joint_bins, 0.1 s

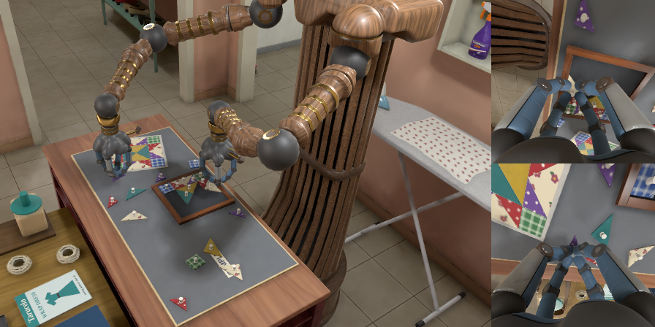R joints 36 74 -98 84 75 -80 -5, 749 -172 956, 0 1 -100, 57 83 1, 5, tips 0 -13 178, 13 0 178, 0 12 178, -12 0 178. L joints 31 82 -115 129 67 -76 -17, 438 43 965, 0 0 -100, 48 88 0, 17, tips 0 18 178, 18 0 179, 0 -19 178, -18 0 179. Torso joints 469. Base. Camera 1103 1229 2078, -44 -66 -61, -86 51 6

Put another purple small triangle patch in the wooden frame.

128 125 128 139 123 124 165 0 128 128 128 128 128 128 128 128 128 128 128 128 133 133 124 132 127 132 110 23 128 128 128 128 128 128 128 128 128 128 128 128 127 128 128 128
